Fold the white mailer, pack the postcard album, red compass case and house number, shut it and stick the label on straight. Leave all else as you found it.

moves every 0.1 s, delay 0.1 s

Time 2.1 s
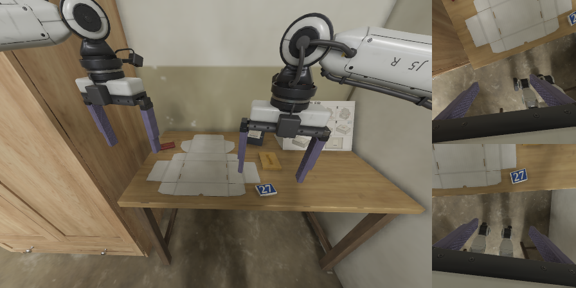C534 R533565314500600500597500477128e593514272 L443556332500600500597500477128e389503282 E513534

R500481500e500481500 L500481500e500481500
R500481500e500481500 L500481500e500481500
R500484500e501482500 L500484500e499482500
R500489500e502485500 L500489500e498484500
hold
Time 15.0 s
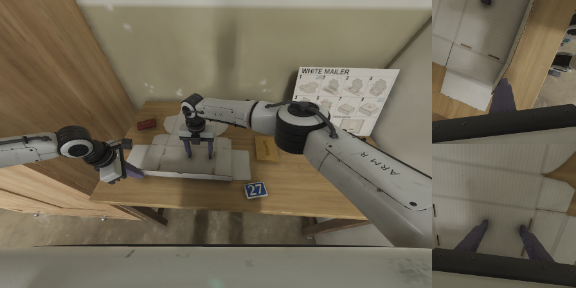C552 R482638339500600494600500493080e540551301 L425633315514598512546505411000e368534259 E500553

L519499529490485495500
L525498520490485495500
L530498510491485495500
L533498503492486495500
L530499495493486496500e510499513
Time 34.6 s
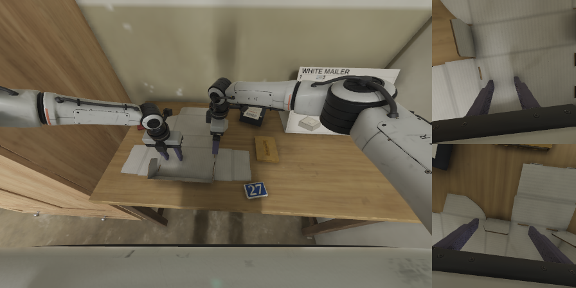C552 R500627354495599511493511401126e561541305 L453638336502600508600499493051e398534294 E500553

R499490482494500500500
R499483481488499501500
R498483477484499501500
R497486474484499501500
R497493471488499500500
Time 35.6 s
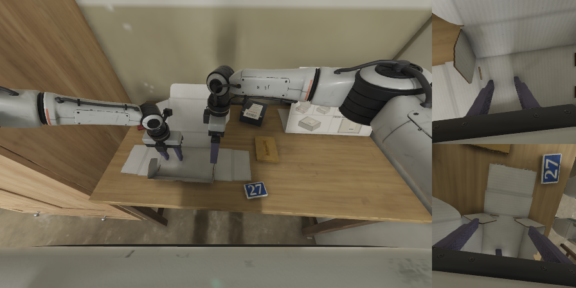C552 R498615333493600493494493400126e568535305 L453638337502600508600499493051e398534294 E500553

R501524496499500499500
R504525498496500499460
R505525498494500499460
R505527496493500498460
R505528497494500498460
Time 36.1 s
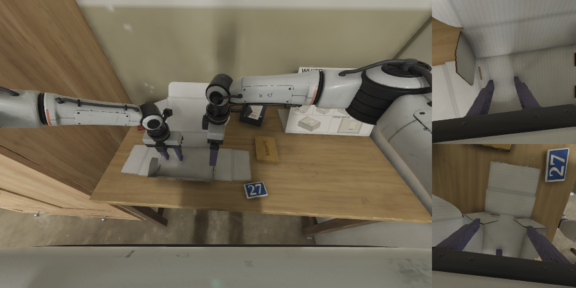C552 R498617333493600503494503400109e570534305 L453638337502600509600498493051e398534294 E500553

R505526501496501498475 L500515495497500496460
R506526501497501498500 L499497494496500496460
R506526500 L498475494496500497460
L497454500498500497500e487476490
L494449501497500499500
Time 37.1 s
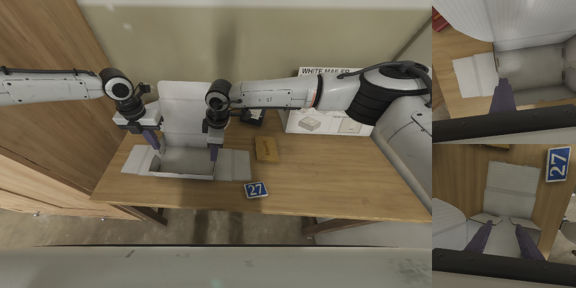C552 R498619332494600504494504400060e570535304 L439613334503600503600497493000e386523284 E500553

L447508505
L449515504499500502500
L451520505
L452524505e491508489
L455527506
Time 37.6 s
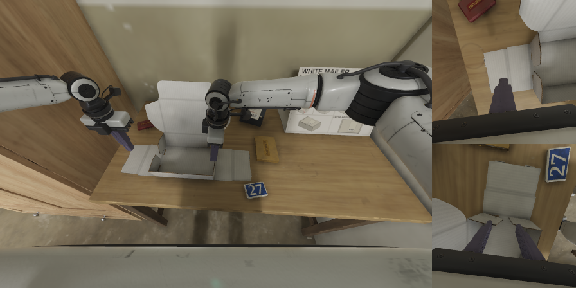C552 R498619332494600504494504400060e570535304 L411618335500600500600500493000e377527274 E500553

L463533505
L473536504
L486524503
L496509503
L500502503
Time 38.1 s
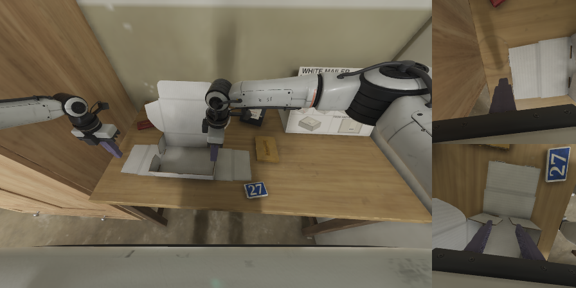C552 R498619332494600504494504400060e571535304 L394633336500600500600500493000e375532272 E500553

hold
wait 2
L501502502
L501502503
L501502503
hold
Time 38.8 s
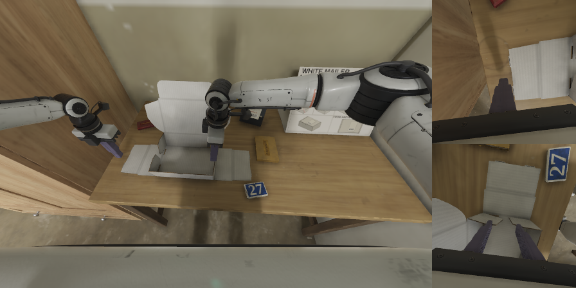C552 R498619332494600504494504400060e570535304 L394633337500600501600500493000e375532272 E500553

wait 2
R505521501496501499471
R505522500
hold
R505520499
L500501501
hold
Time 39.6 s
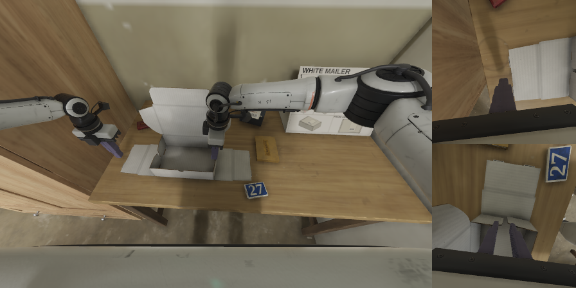C552 R498621331494600502494502400029e570536304 L394633337500600500600500493000e376532272 E500553

hold
hold
hold
R504515501 L503513501
R504517500 L506523500
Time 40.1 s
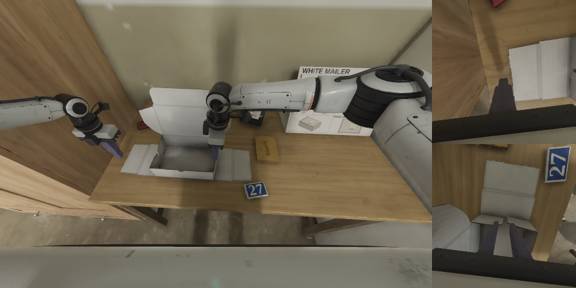C552 R498622331494600502494501400029e570536304 L394633337500600501600500493000e375532272 E500553

R504517500 L508518500
L509507501
L511504501
L513504501
L511504501
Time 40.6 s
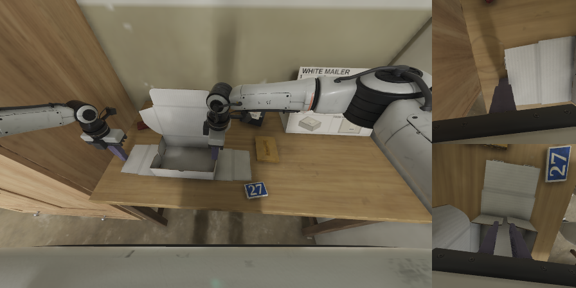C552 R499622331494600502494502400028e571537304 L398638337499600501600501493000e377535274 E500553

L509503501
L509496501e500495501
L510488501e500491499
L513482501
L515481501
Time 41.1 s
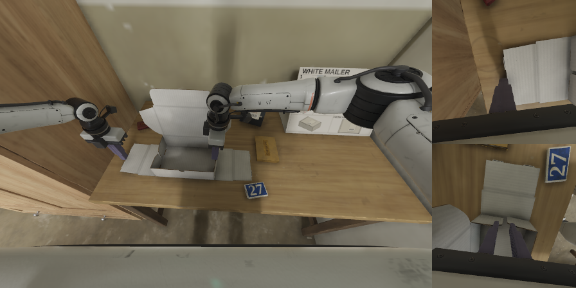C552 R499622331494600502494502400028e571537304 L398635336498600500600502493000e377533275 E500553

L518481501
L516484501
L503499502
L487517503
L483529503
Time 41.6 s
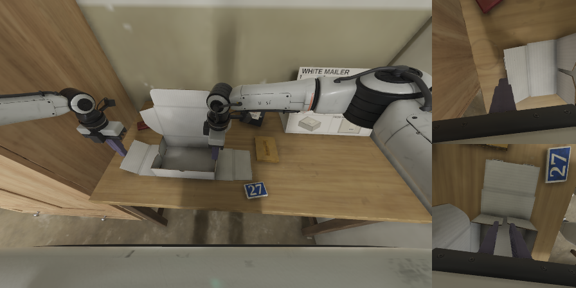C552 R499622331494600502493502400028e570537304 L400630336499600500600502493000e376530273 E500553

L488531503
L498521502
L506508501
L510504500
L512503500499500499500
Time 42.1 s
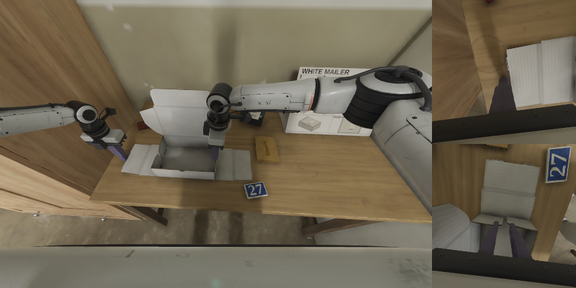C552 R499622331494600502493502400028e570537304 L397639337499600501600501493000e377535275 E500553

L511497500499500494500e499496500
L507491501499500489500e495497493
L508486501499500486500
L510485500499500484500
L513487500499500483500
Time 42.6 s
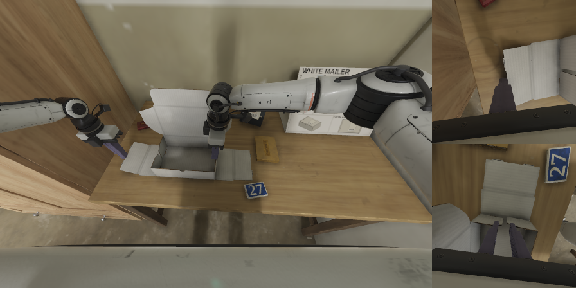C552 R499622331494600502493502400028e571536304 L400634336514599499599486493000e376534272 E500553

L516489500499500483500
L520494500499501484500
L523498500499501486500
L527494499
L528483499499500500500
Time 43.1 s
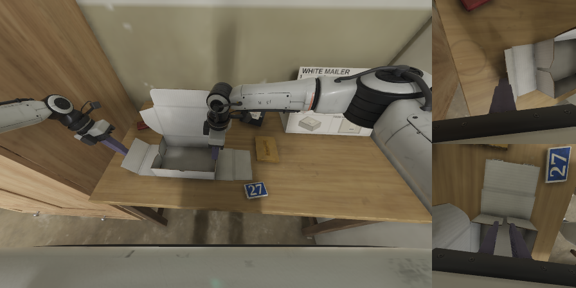C552 R499622331494600502493502400028e571537304 L408629336540592498591460494000e374538269 E500553

L527476499499500504500
Re498508500 L524475499500500504524e500483500
L520476499500500503500
L516479500500500502540
L515484500499501501540
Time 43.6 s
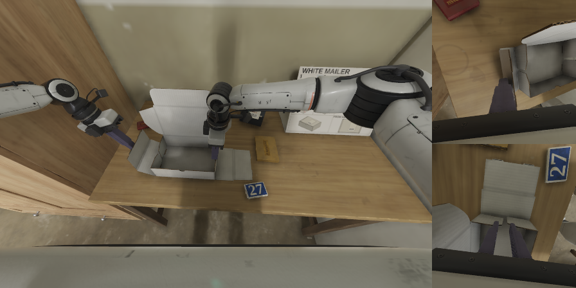C552 R499622331494600502493502400028e570536304 L420616335534594498594466494000e373531269 E500553

L517488500499500500540
L518494500499500499536
L518499500500500498500
L521503500500500497500
L523506500500500497500
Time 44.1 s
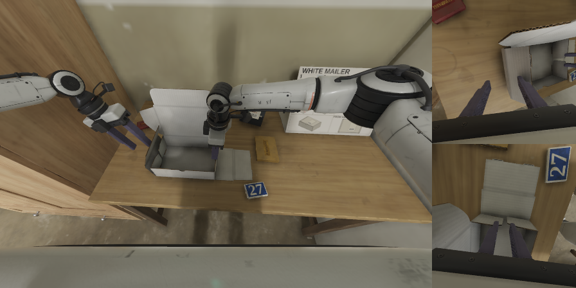C552 R499622331494600502493502400028e571536304 L429612334535594498593465494068e374529270 E500553

L524511500
L522516500499500500493
L518519500499500503500e509500512
L515521500500501506485e512497515
L510521500500501511500
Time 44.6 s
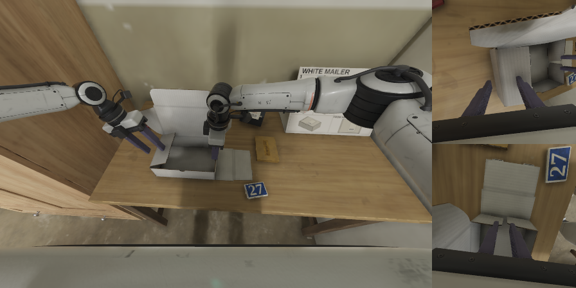C552 R499622331494600502493502400028e571537304 L441619334535594498594465494053e378531275 E500553

L505521501500500514500
L502513501500500509500
L500506501500500504500
hold
hold
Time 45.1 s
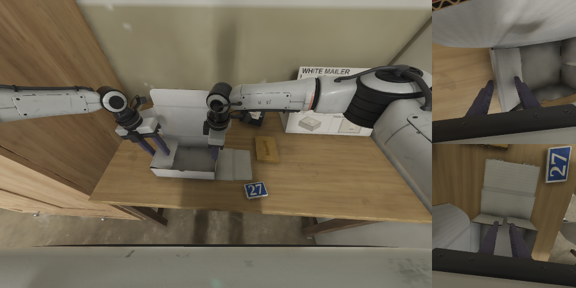C552 R499622331494600502493502400028e570536304 L443624333521598499598479493053e384529282 E500553

R503518499 L499510501500500507491
R504520498 L500518501500500513483
L499523502501500515500
L496525503501500513479
L495521502500500507500
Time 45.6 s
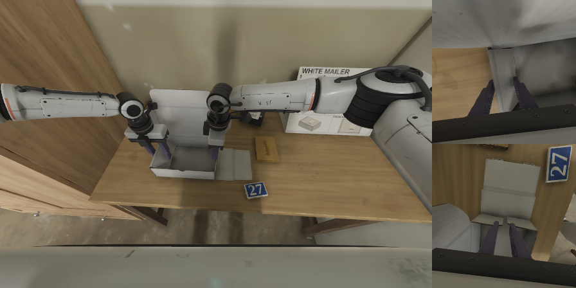C552 R498622331494600502493502400027e570537304 L443631333504600500600496493037e390529288 E500553

L498517501500500502490
L497510502
R503520498497500499497 L496508502500500500490
L494506502499500500490
L493504502499500501490
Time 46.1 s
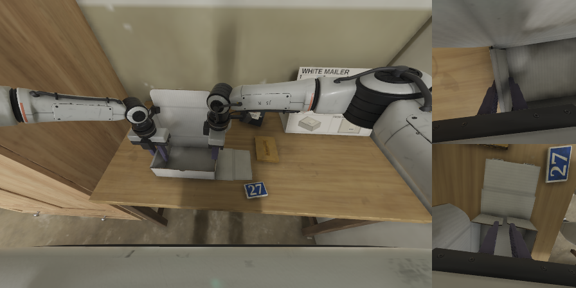C552 R498622332494600502494502400027e570537304 L441635334501600500600499494024e393530290 E500553

L493502502500500502490
L493500502500500502490
L495500502500500502492
L497501502
L499506501500500501497
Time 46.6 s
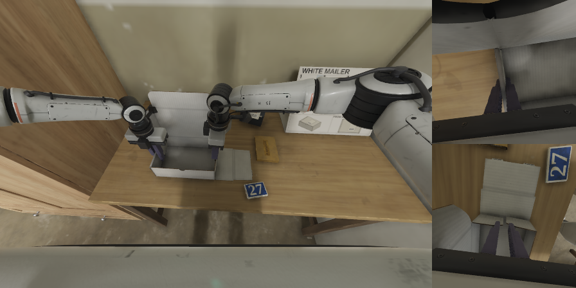C552 R499623331494600501494501400021e570537304 L439634334501600500600499493009e391530289 E500553

L500511501e504501503
R503518499 L500515501
R503518499 L499519501
L499519501
hold
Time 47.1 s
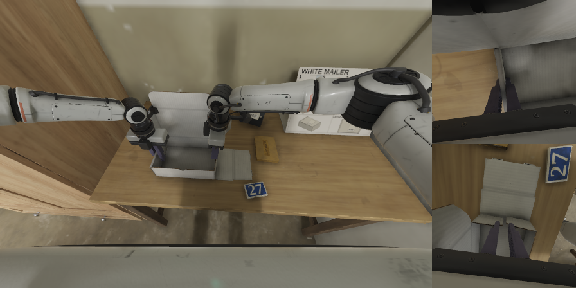C552 R498623332494600502494502400022e570537305 L439635335500600501600500493009e392530291 E500553

hold
hold
hold
L500503503499500500500
hold
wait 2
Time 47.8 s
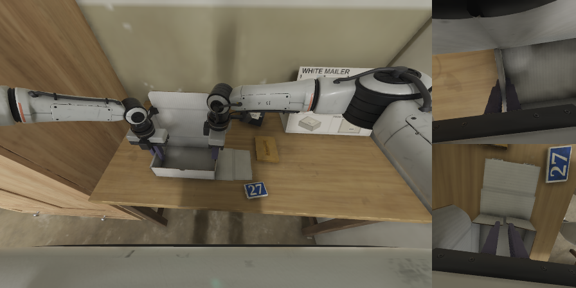C552 R499623331494600501494501400021e570537304 L439635334499600501600501493009e392530290 E500553

L500502502
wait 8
L500501501500500500523
hold
hold
hold
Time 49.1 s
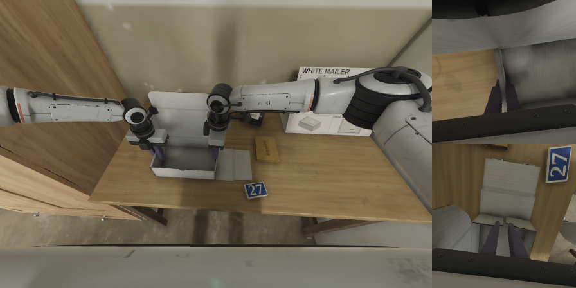C552 R499623331494600501494501400021e570537304 L439635334500600501600500493013e392530289 E500553

L500502502
hold
L500497501499500500500
L500486500498500500500
L500475500
L501465501
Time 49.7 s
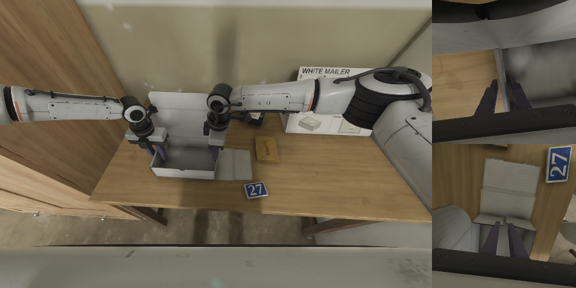C552 R499623331494600501494501400021e570537304 L439632334500600501600500493032e392529289 E500553

R504512501499500499500 L505465502
R505497505500500499500 L515476501e505487502
R506484506501498499500 L519491500e512492508
R506478500500490500500 L512507500
R508480492499483499475 L503514499
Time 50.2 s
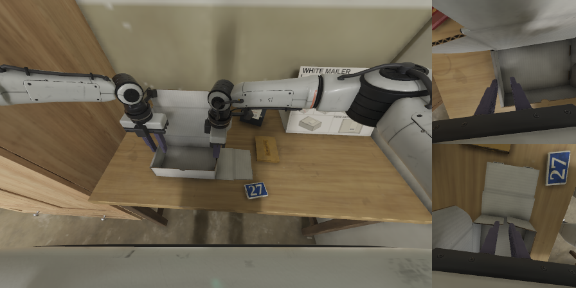C553 R500619332495600502495502400025e572535303 L444618333500600500600500493032e392521288 E500553

R512489491500481499500 L500511499
R516497495500481499500 L503506500500500499508
R518501497500480498500 L512496502502500497500
R519501497500480498500 L521495504504500495500
R519500496500481498500 L522510504505500496500
